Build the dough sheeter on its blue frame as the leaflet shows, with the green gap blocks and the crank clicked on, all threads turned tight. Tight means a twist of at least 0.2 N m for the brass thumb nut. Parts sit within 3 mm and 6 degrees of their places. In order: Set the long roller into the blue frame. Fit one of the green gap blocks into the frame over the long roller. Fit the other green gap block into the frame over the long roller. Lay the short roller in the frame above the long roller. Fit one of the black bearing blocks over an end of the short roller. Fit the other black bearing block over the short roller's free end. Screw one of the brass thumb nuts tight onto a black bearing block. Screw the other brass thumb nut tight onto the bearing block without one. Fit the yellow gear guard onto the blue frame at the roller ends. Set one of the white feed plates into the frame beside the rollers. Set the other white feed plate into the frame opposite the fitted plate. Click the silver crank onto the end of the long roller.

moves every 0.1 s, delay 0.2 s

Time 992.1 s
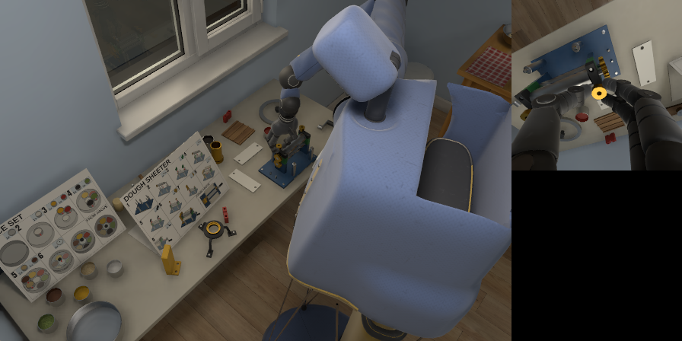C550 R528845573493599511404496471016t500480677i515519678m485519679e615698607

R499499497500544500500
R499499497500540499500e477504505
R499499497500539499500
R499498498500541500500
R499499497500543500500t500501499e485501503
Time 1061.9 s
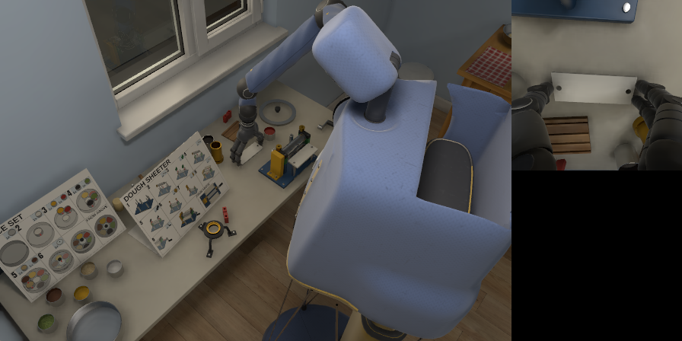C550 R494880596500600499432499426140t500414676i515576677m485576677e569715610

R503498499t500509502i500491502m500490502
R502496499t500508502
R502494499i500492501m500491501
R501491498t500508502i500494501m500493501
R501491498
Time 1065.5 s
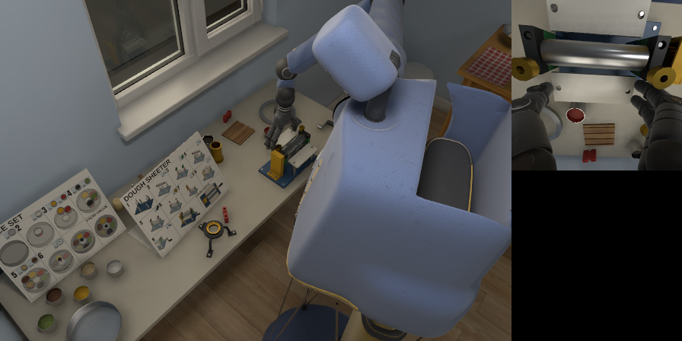C550 R532855594500600500433500426139t500413676i515575677m485574677e614698608

hold
hold
hold
R500501499
R500503499
R501504499500501501500
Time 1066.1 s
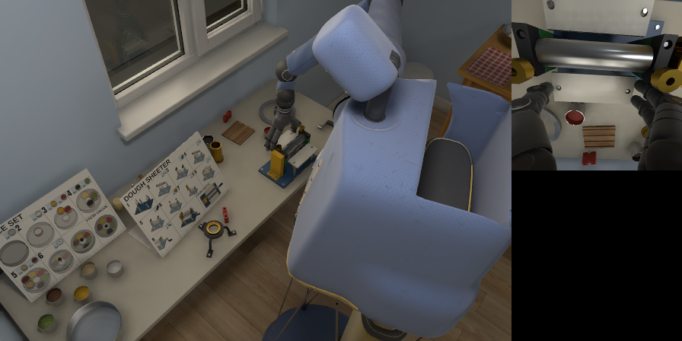C550 R532857594500600500433500426139t500413676i515575677m485574677e613699608

R501503499
hold
hold
hold
Rt500504502i500497501m500497501
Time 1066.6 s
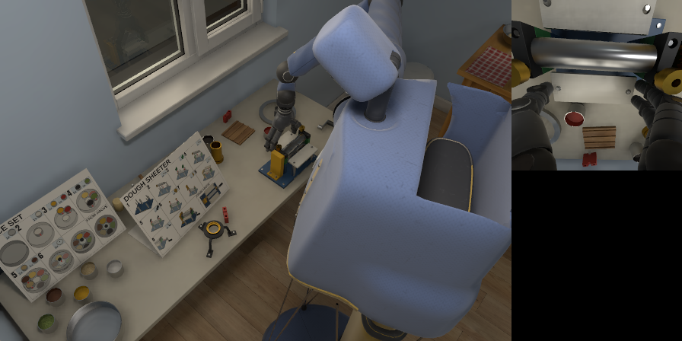C550 R532859594499600500433499426139t500413675i515575677m485575677e613699608

Rt500500501i500499500m500499500
Rt500499500i500501500m500502500
Rt500498500i500503500m500503500
Rt500497499i500504500m500504500
R500499498t500494500i500510500m500510500
Rt500499501
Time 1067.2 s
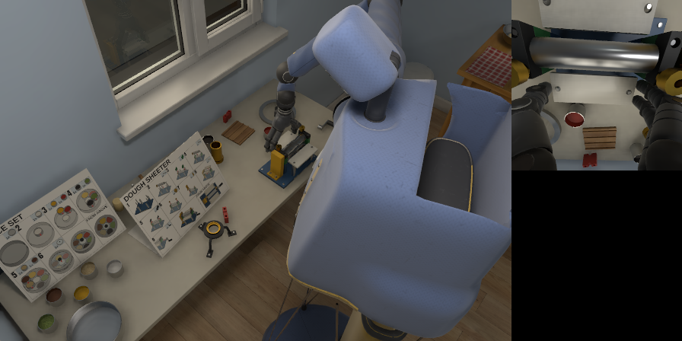C550 R532859594499600500433499426145t500411675i515578677m485578677e612700608

Rt500504502i500505501m500505501
Rt500506501
Ri500499501m500499501
R501494499t500502500
R501486499
R501474499t500502500
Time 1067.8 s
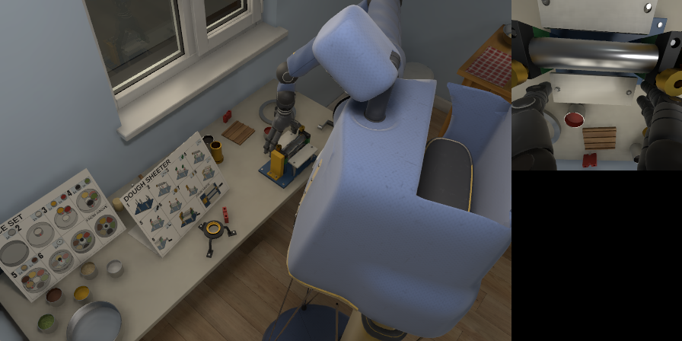C550 R532859594499600500433499426152t500412676i515586678m485586678e613699608

R501463499t500501500
R506458503502500500500
R516459510505499500500e534489488
R526463517508499500500t500508500i500492500m500492500
R534468523510499500500t500512500i500488500m500488500
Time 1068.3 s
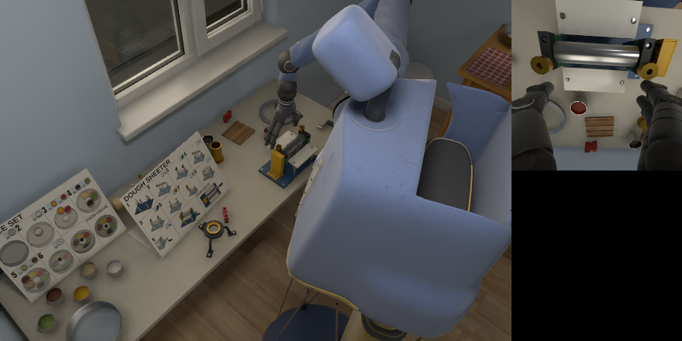C550 R534843595499600502433501426150t500414676i515586678m485586678e626693604

R539472527511498500500t500511500i500489500m500489500
R540476528512498500500t500507500i500489500m500489500e551495474
R541481529511498500500t500505500i500489500m500489500e550499471
R546488533509498500500t500504500i500489500m500489500e549496470
R547500531505498499500t500506500i500489500m500489500e537493474
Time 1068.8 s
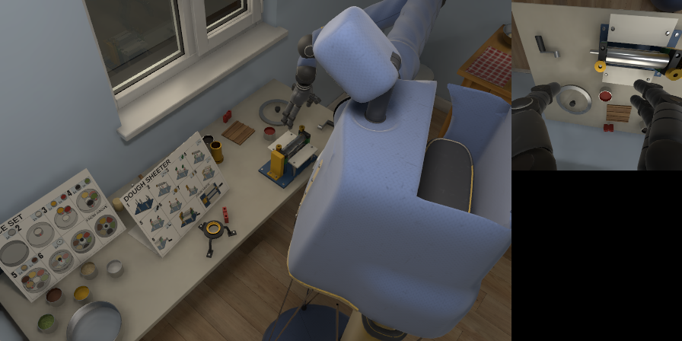C550 R551828609497598520435513425122t500427677i515571678m485571678e651688592

R541512529501498499500t500507500i500489500m500488500e523495483
R537522529497499499500t500508500i500489500m500488500e511498492
R534530527494499499500t500509500i500488500m500488500e500500500
R532535525492498499500t500509500i500488500m500488500
R530536524492498499500t500509500i500488500m500488500
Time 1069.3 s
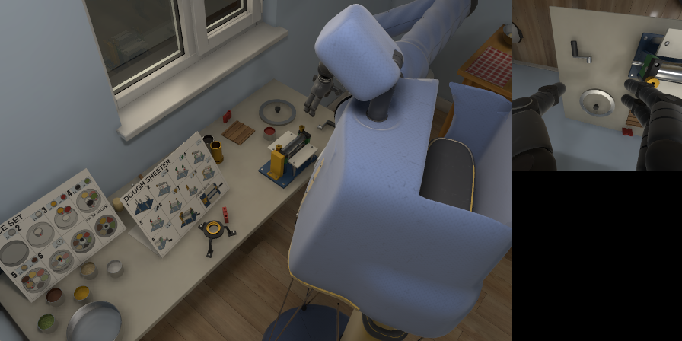C550 R575833627498598522438516423095t500436677i515554678m485553678e662686584

R529537523492499499500t500509500i500488500m500488500e480507515
R530537523491499499500t500509500i500488500m500488500e475511518
R526537520492499499500t500511500i500488500m500488500e468511521
R521538515494499499500t500512500i500488500m500489500
R513533509497499500500t500512500i500494500m500494500
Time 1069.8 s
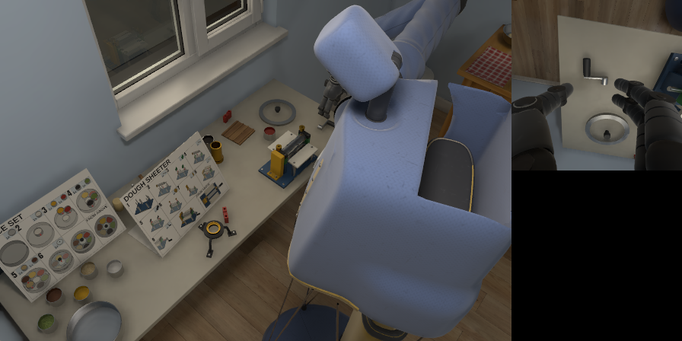C550 R592855640499600505441503420063t500450677i515536678m485536678e652689591

R505522503499500500500t500512500i500495500m500496500e471505516
R501512499t500513500e476502513
R501505498t500503499i500496499m500496499e484501508
R500501498t500510497i500490497m500490497e490502505
Rt500503499i500498499m500498499e492502504
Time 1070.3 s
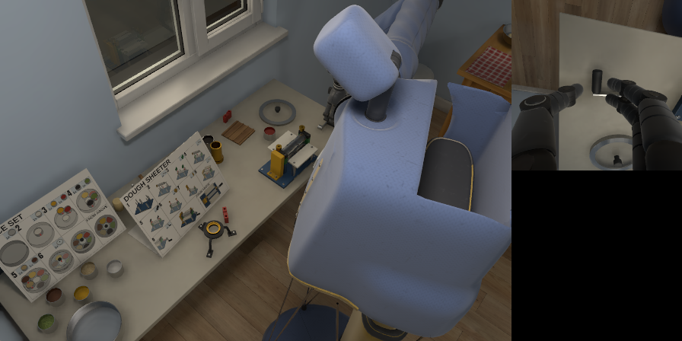C550 R597869644500600499441500419035t500469677i515526678m485527678e640691598

Rt500511497i500494498m500494498
Rt500499502i500505502m500505502
hold
R501498498t500496502
hold
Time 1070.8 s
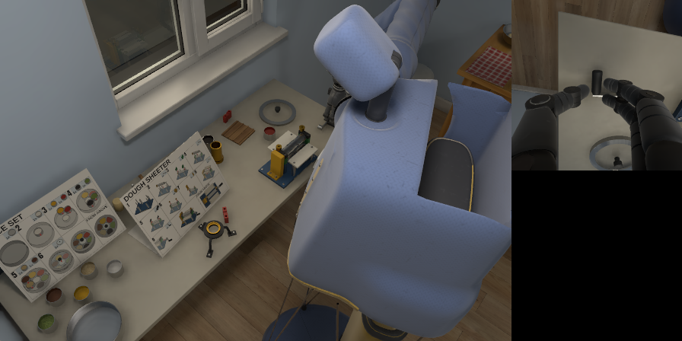C550 R597870644500600500441500419025t500475675i515522677m485522677e639691598

Rm500501500
hold
R501503498
R501508497
R501513497
R500516497e476507512
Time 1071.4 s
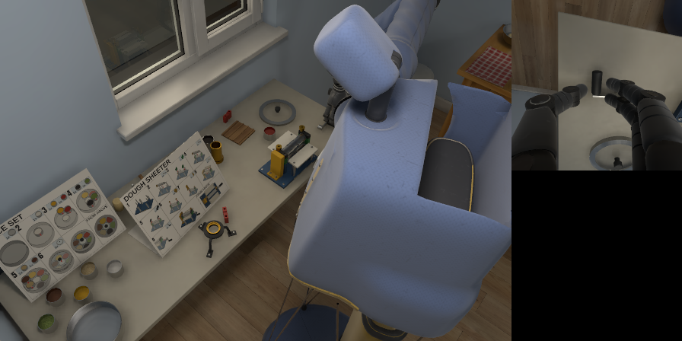C550 R597871643500600500441500419031t500473677i515525678m485526678e638692599

R500513498e477507511
R501509498
R500503499
hold
R501498498
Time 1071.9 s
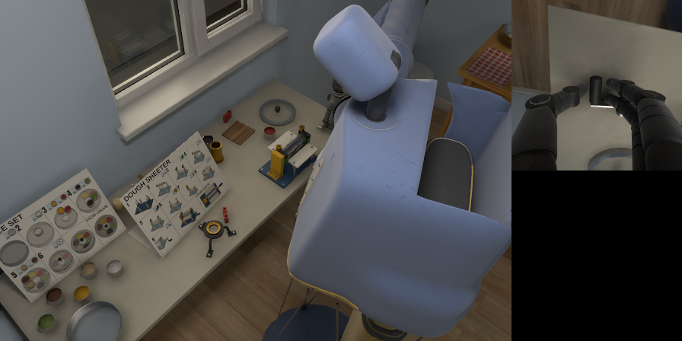C550 R597878643500600500441500419031t500473677i515525678m485526678e631694602

Rt500505500i500494500m500495500
hold
Rt500505500i500494500m500495500
Rt500505500i500494500m500494500
Rt500505500i500494500m500495500
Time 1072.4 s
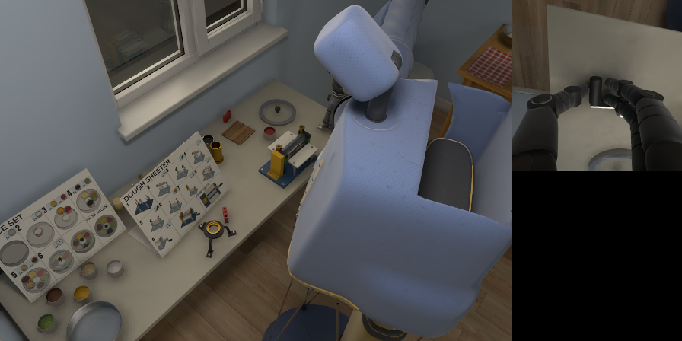C550 R597878643500600500441500419022t500477677i515521678m485522678e631694602

Rt500500499i500499500m500494500
Rt500506497i500495497m500496498
Rt500516493i500487494m500489495
Rt500526488i500480491m500483492
Rt500527488i500479492m500481492
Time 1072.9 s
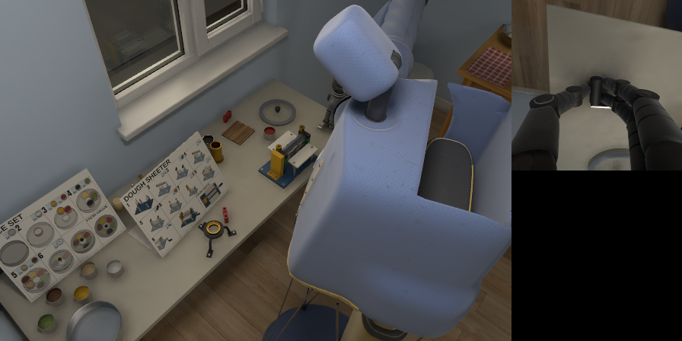C550 R597878643500600500441500419017t500478676i515518678m485518678e631694602

hold
Ri500479491
Rm500481492
hold
hold
R500490499
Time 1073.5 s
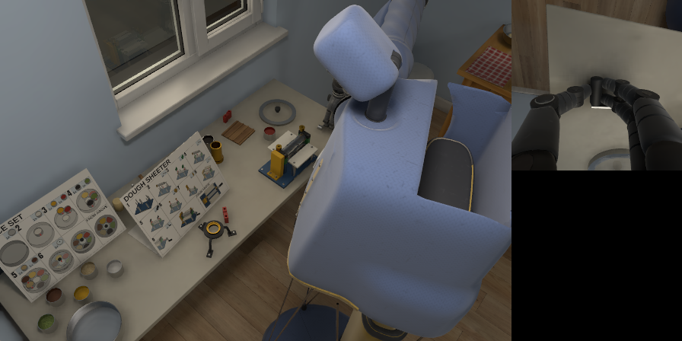C550 R597878643500600500441500419015t500480676i515517678m485517678e631694602

R500480499500499500500
R499470498501497500500
R496465497501493500500
R491472494501488500500
R487484493502484499500
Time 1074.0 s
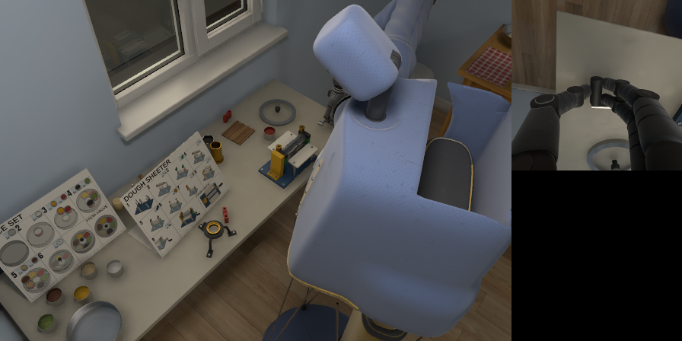C550 R596867642500600501446501416015t500480676i515517678m485517678e639688598

R485491493502482499500
R486492494502482499500
R487492493502482499500
R487491492502483500500
R487491492502483500500
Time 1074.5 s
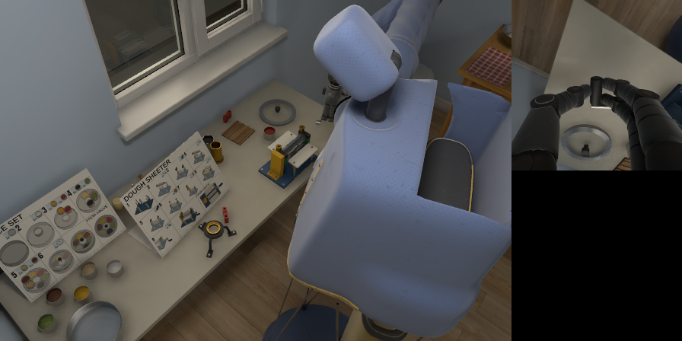C550 R589862639501600505476505403015t500480676i515517678m485517678e641686597

R487491492502482499500
R486491492501482499500
R487492493500482499500
R487492493500482499500
R487492492499482499500
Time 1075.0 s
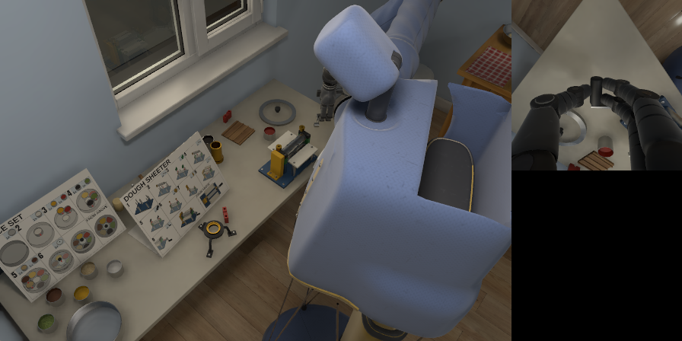C550 R581858636500600507510507401015t500480676i515517678m485517678e641684597

R486491493499482499500e497505502
R487491493499482499500
R487491493499482499500
R487491492498482499500
R486491493498482499500
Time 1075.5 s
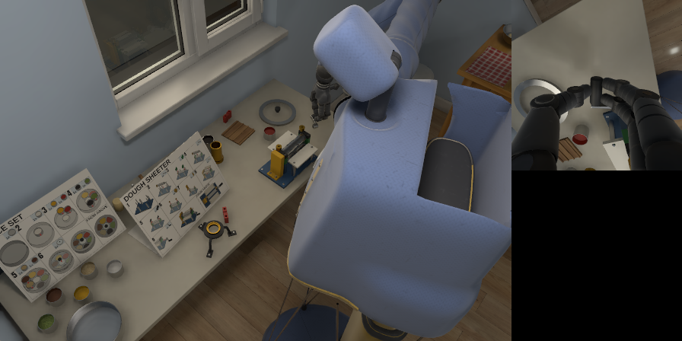C550 R574854633500600505541505409015t500480676i515517678m485517678e641685598

R487492493498483499500
R486497493498483500500
R486503492498484500500
R488515491498489500500
R492525492499495500500
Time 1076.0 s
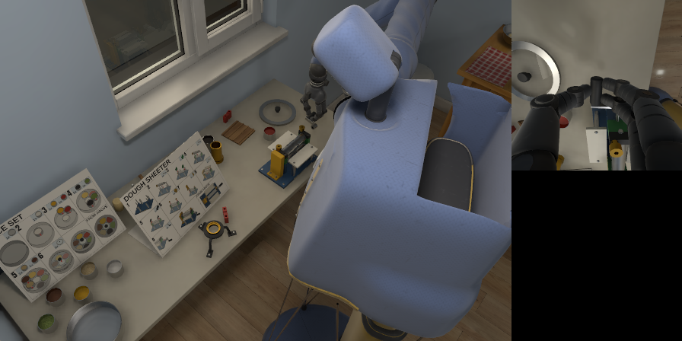C550 R566853629500600501571501429015t500480676i515517678m485517678e636687600

R495523493
R497515495
R499507496
R500502498
hold
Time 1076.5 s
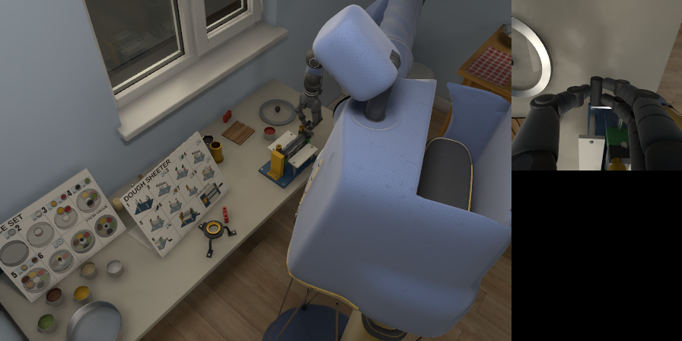C550 R563863626500600500574500433015t500480676i515517678m485517678e629692603

hold
hold
R500495498
R500493496499500501500
R498494494
R496496494
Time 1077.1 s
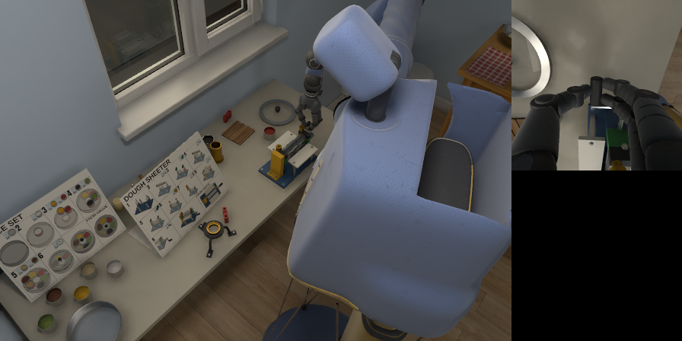C550 R563863626500600500574500433015t500480676i515517678m485517678e629691603

R495498493
R494498492
R494498490
R494498488
R494498487i500483493m500480491
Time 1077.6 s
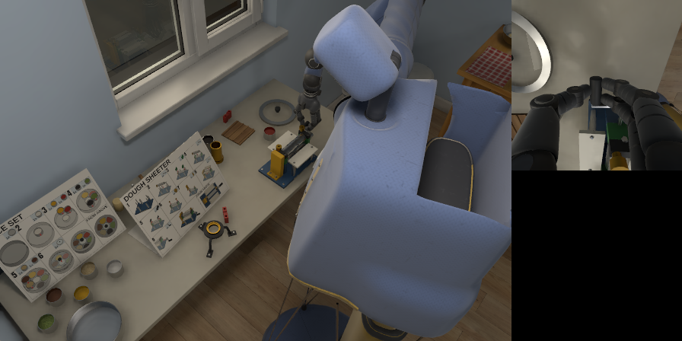C550 R561862624499600500574500433015t500479676i515515677m485518678e629691603

R495499487t500528487i500483493m500481492
R495499486
R494499485
hold
hold
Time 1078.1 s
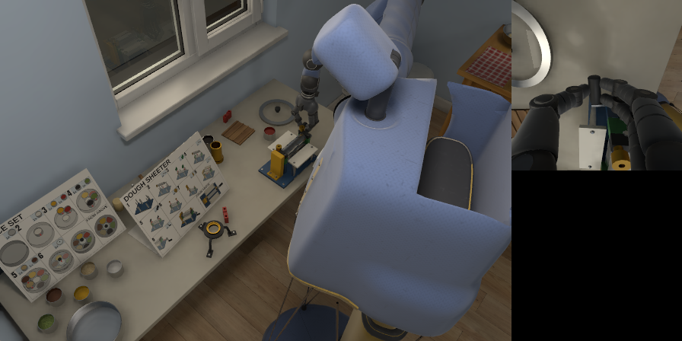C550 R558862622499600500574501433015t500478677i515513677m485517677e628692603

hold
R499498493
R502498496
R504499498
R505499500
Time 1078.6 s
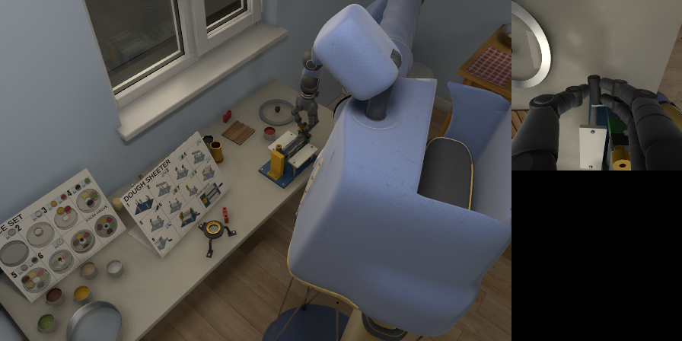C550 R559862622499600500574501433015t500478677i515513677m485517677e628692603

R505499500
hold
hold
hold
R500499497499500499500t500525489i500484493m500483493
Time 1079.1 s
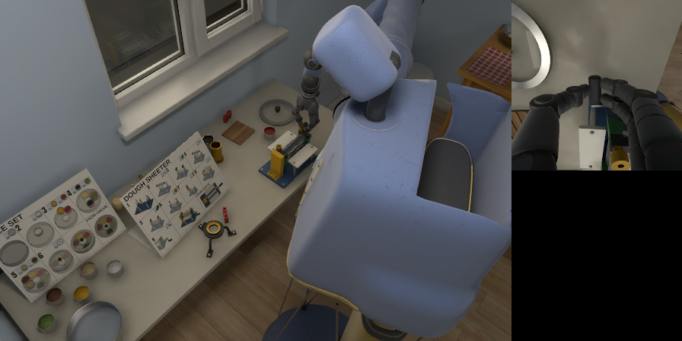C550 R559862622499600499574500432015t500478676i515514677m485517677e629691603

R499500496498500497500t500520492i500488495m500487495
R499503497495499494500t500517494i500491496m500490496
R499505498491499491500t500514495i500492497m500492497
R499507499489500488500t500513495i500493497m500494497
R499508499488500486500t500512496i500493497m500495498
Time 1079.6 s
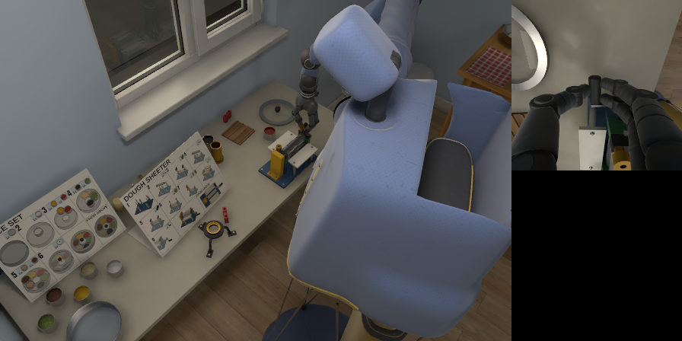C550 R559863622505600494573492433016t500478677i515515678m485517677e622696605

R499508498488499486500t500511496i500494497
R500508497489499488500t500510497m500495499e452526508
R503511495493499491500t500509497i500494498m500496499e461520505
R506513493497499495500i500495498
R510514491499500498500
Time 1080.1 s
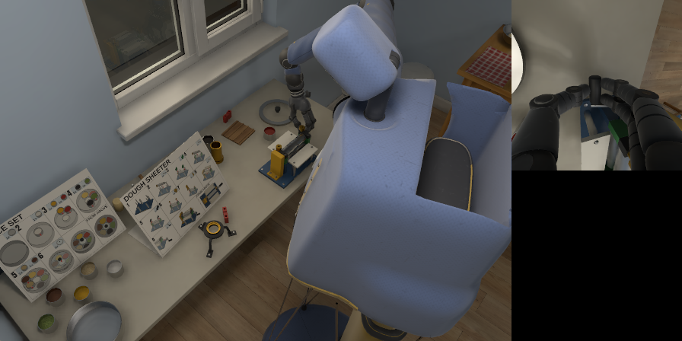C550 R559868622526593473568463437016t500477677i515515677m485517677e602708610

R512513489500500499500m500497499
R514513487t500504499i500496499m500499500
R512510487t500501500
R512508487
R511508488t500501499i500499500
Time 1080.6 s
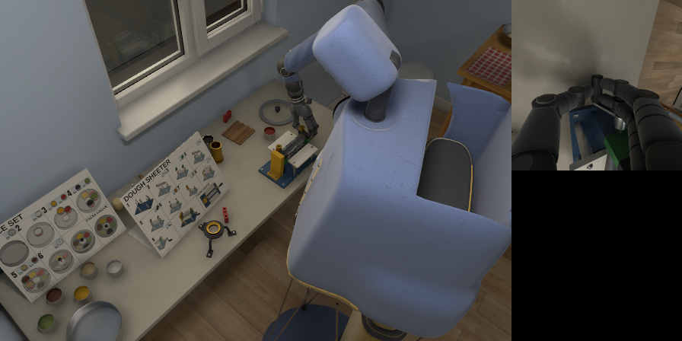C550 R564874617529591471567459439010t500483675i515515677m485516677e600710609

R507507492
R504506496t500502499
hold
hold
Rt500501500i500500501m500500501
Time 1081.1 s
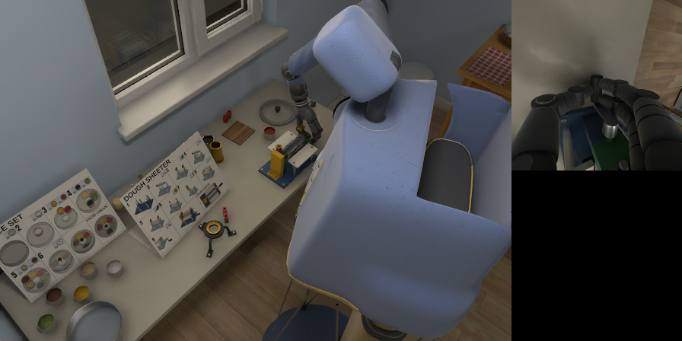C550 R568875614530591471567459438010t500482675i515513675m485515676e602710609

Rt500499500i500499500m500499500
Rt500498500i500502500m500502500
Rt500497500i500503501m500503501
Rt500496500i500505501m500505501
Rt500494500i500508502m500508502
Rt500494501i500510503m500508502
R501500498t500493502i500510503m500508502
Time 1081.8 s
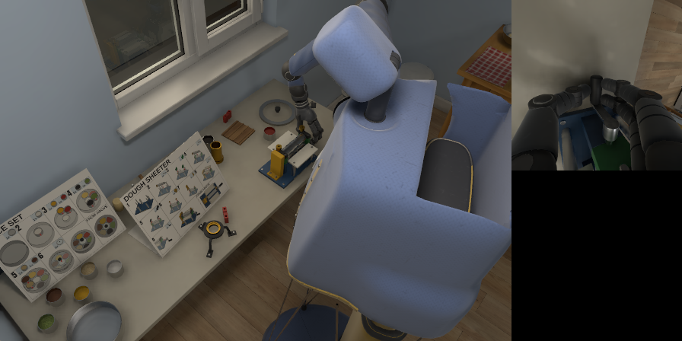C550 R568877613530591472567459438020t500478675i515519676m485520676e602710609

R500496499t500492502i500506502m500504501
R497489502t500491503i500501501
R495479505501500501500t500493502i500499500
R494469506503500501500t500500501
R496463504507500503500t500493499i500509499m500509500
